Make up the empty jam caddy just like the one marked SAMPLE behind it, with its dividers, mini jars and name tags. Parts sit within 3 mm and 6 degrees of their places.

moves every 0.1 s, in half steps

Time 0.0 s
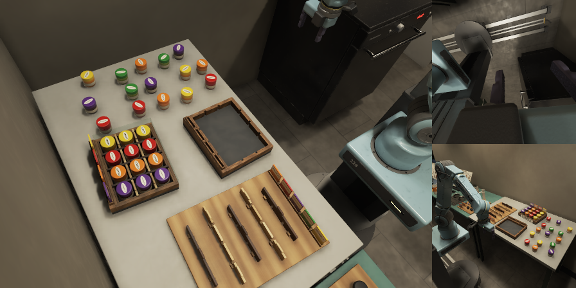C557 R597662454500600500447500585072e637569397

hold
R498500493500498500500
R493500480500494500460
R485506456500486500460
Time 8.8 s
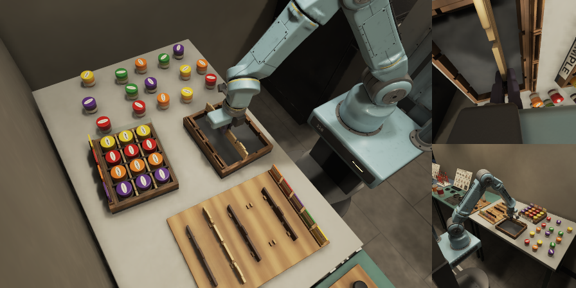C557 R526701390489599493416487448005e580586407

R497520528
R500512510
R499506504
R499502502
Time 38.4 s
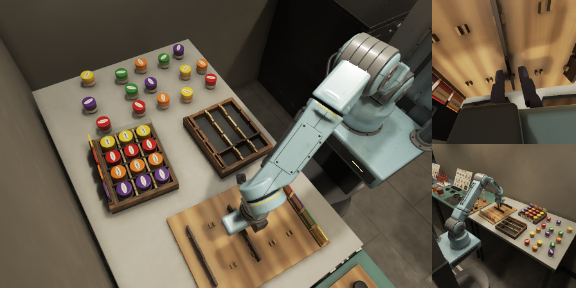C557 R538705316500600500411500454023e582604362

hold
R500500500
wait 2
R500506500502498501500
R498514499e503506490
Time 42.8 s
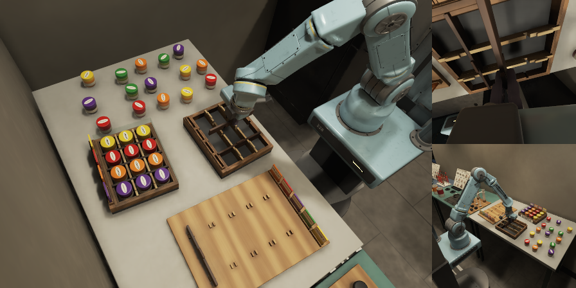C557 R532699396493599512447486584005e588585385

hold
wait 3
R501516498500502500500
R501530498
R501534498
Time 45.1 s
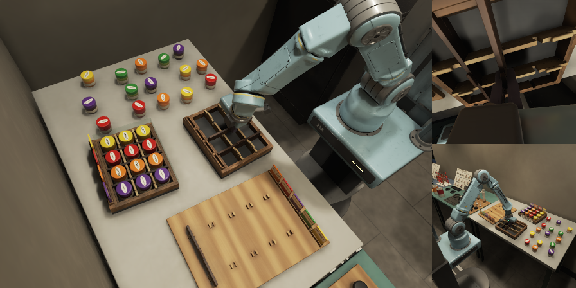C557 R533708395492599513448485584005e582590383

R504504498489500492500
R504504501487500490500
R504504501486502492500
R503502500488502493500
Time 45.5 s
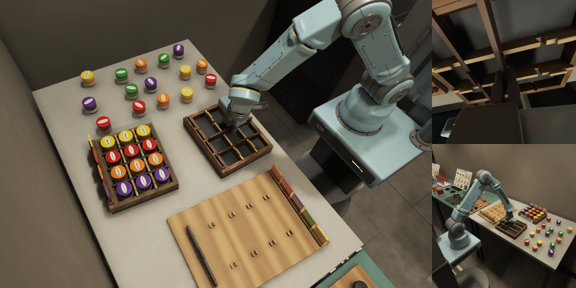C557 R533709396498600505447495585005e579590390

R502502501492500494500
hold
hold
hold
R503504500
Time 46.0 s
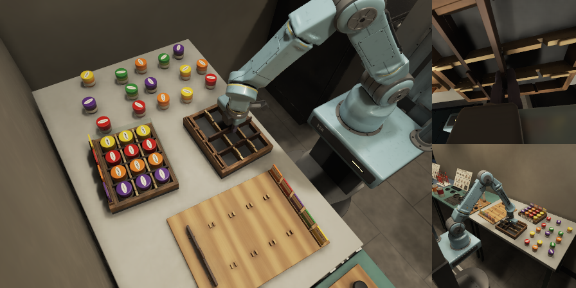C557 R533709396500600501447499585005e578590393

R501508498
R501508498
R500506497
hold
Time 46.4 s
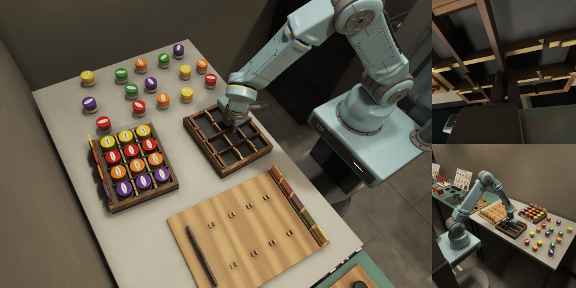C557 R533710396500600501447499585005e577591393

R498504496
R498506496
hold
R501506498
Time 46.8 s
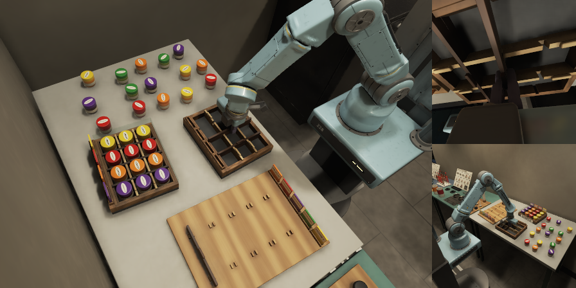C557 R533710396501600501447499585005e577591392

R503508500
hold
hold
hold
R500506500
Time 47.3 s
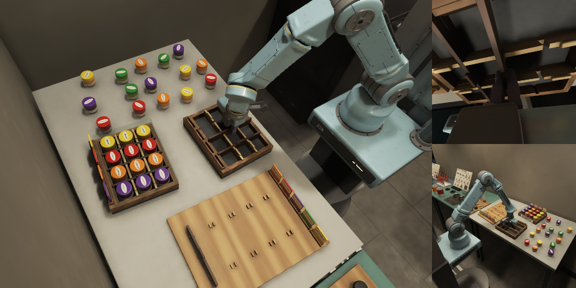C557 R533710396500600501447499585005e577591393

R498504499
R496504499
R494504501
hold
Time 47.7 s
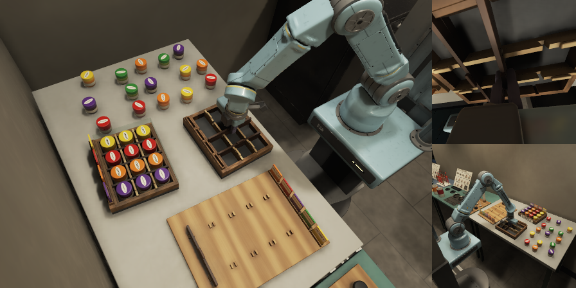C557 R532710396501600501447500585005e577591393

hold
R497504500
R500506500
R503506500
R504508501
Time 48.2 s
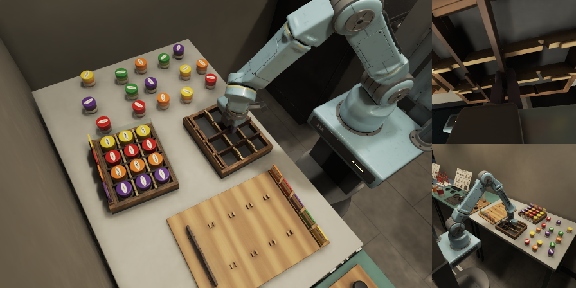C557 R533710396501600501447499585005e577591393

R503508500
hold
hold
R504506498
hold
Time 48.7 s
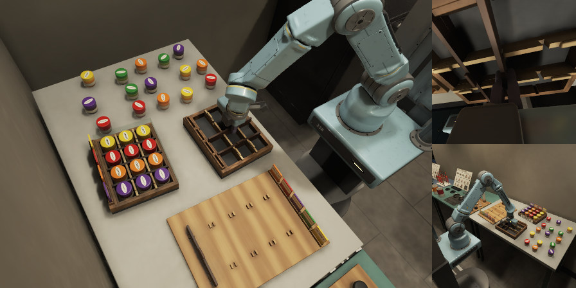C557 R533710396500600501447499585005e577591393

R501504496
R498504493
hold
R498504496
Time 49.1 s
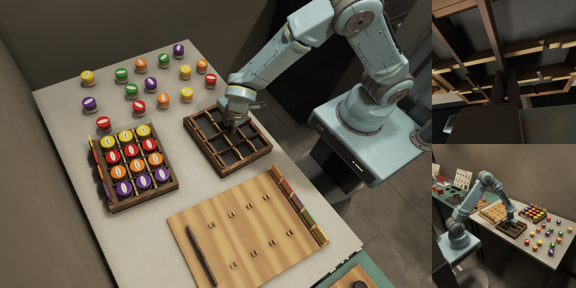C557 R533710395501600502447499585005e577591392

R497504498
R496504502
R499504504
R502504507
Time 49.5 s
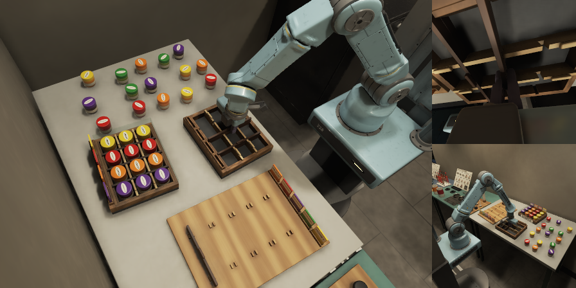C557 R533710396501600501447499585005e577591393

hold
R502504504
R504504501
R505506496
hold
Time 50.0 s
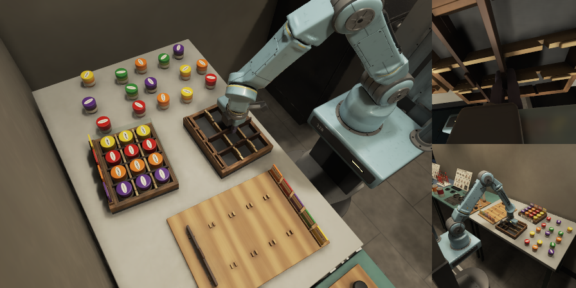C557 R533710396500600501447499585005e577591393

R503508500
hold
hold
R498506499
R496506499
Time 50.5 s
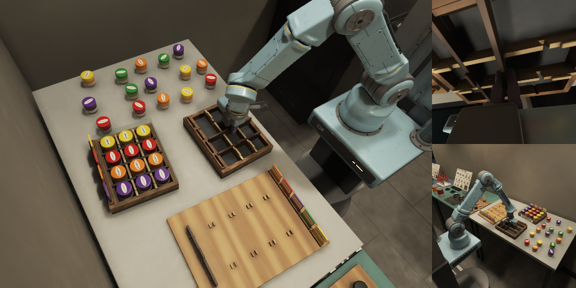C557 R533710396501600501447499585005e577591393

R494504501
R493504500
hold
hold
R497506500
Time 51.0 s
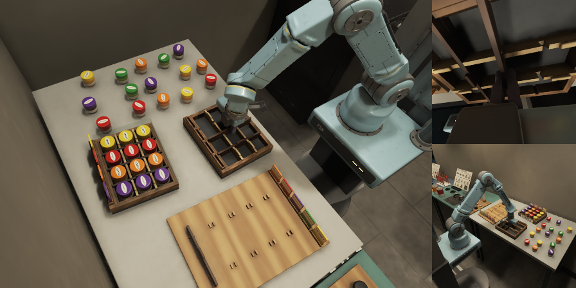C557 R532710396501600501447500585005e577592393

R500506500
R503506500
R504508498
R504508498
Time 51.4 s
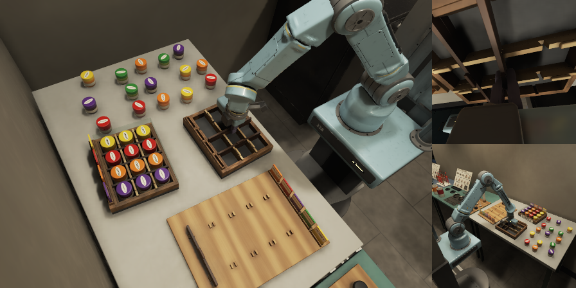C557 R533710396500600501447499585005e577591393

hold
hold
R500496500
R500480500
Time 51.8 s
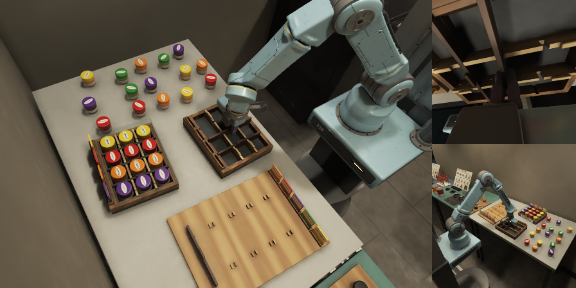C557 R533710396501600501447499585005e577591393

R497446500
R498424499502500501500
R500450500511500508500
R500488500520500513500
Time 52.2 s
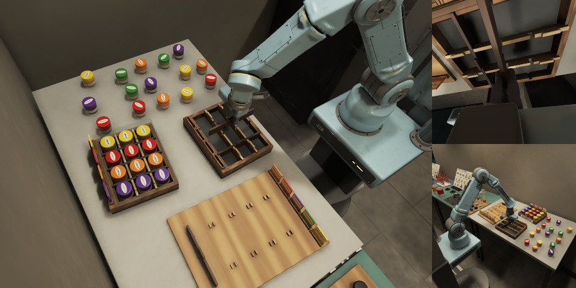C557 R533698396498600504448495585005e585585392

R500504497517500510500
R500502500509500504500
R500500503503500502500
hold
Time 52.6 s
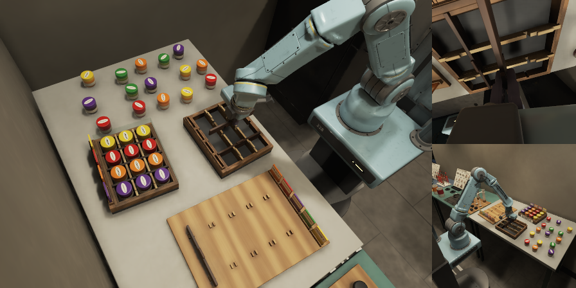C557 R533699396493599512448486584005e587585386

hold
R500502500
hold
hold
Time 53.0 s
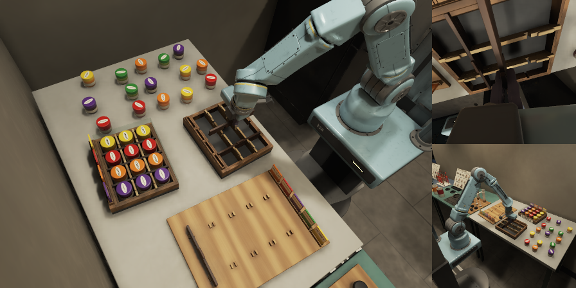C557 R533699396493599513448485584005e587585386

R500516500499500502500
R500532500498500503500
R499534502498500503500
R500526500
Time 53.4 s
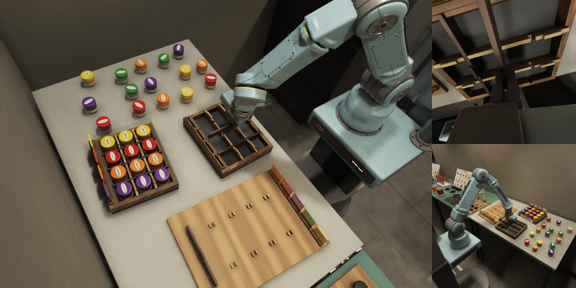C557 R533704396491599512448486584005e584587386

R500518500
R501512498
R502506497
R504506495
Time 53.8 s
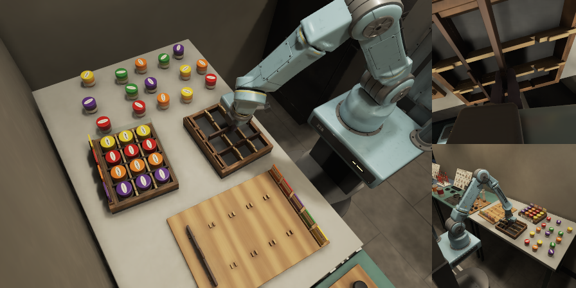C557 R533707396490599511448485584005e583589386

hold
hold
R499504502
R496504505
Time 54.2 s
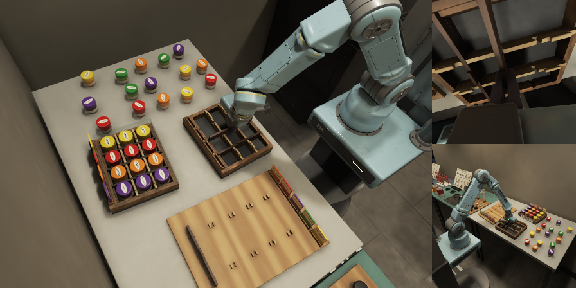C557 R533708395491599511448485584005e582589385

R496504505
R499504502
R501506498
hold
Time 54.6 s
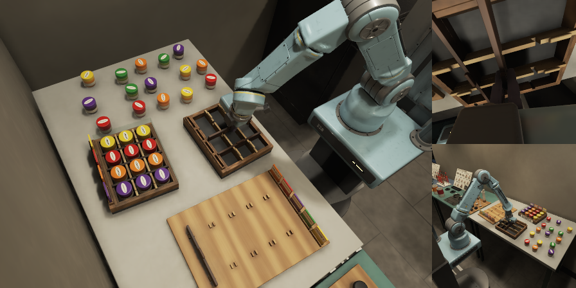C557 R532708396491599511448485584005e582590386

R504508495
R505508494
R506508495495500496500
R504508498488500493500
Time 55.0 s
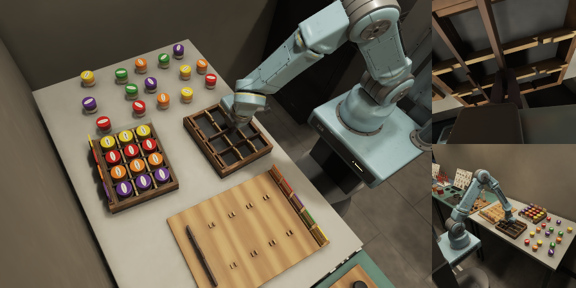C557 R533709395491599511448486584005e582590386

R503504500484500491500
R503502500486500492500
R502502501490500493500
R502502501492500494500
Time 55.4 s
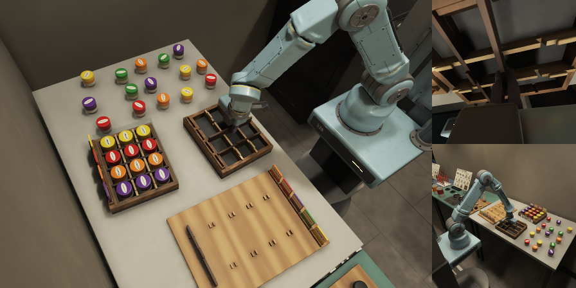C557 R533709396496600502447496585005e579590394

hold
hold
hold
R503504500
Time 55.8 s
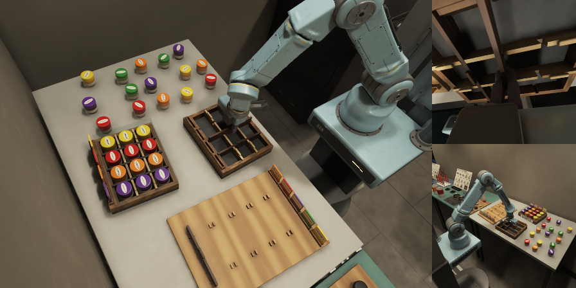C557 R533709396498600499447500585005e578590396

R503508500
R501508498
R500506497
R500504497
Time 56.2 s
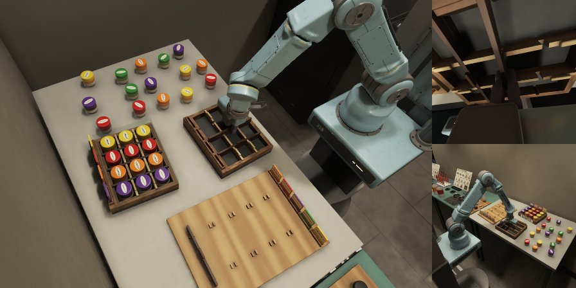C557 R533710396498600500447499585005e577590396

R498506496
hold
R500502497
R501504498
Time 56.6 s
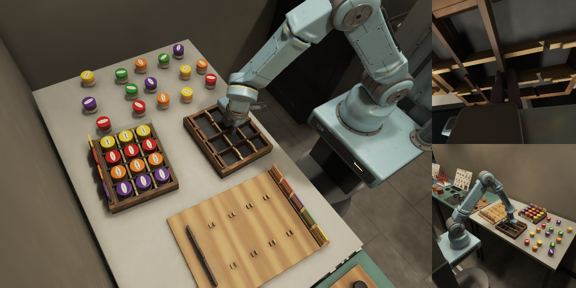C557 R532711395498600500447499585005e577591396

R503504500
hold
hold
R503500500
hold
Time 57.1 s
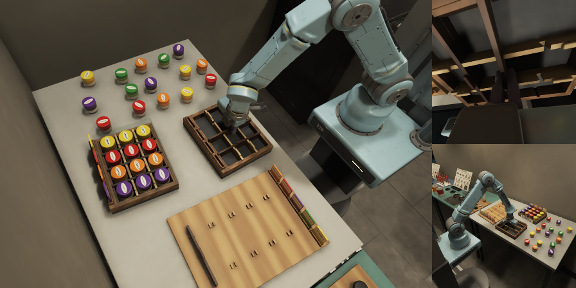C557 R533711396498600499447499585005e577591396

R501502498
R500506500
R500510500
R500512500
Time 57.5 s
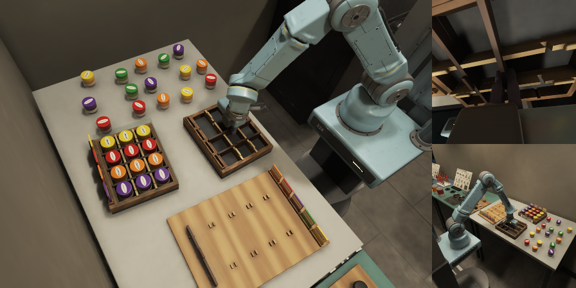C557 R533713396498600499447500585005e576592396

R500512500
R500510500
R500508500
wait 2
R500500500
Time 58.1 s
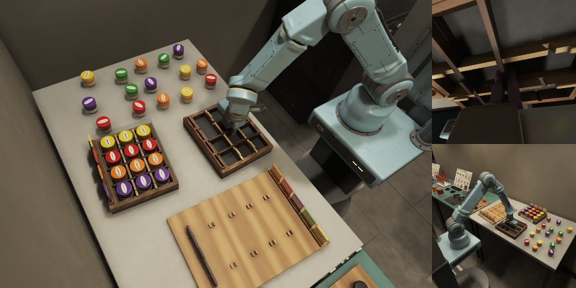C557 R533714396498600499447499585005e575593396

hold
hold
hold
R500500500500500500513
hold
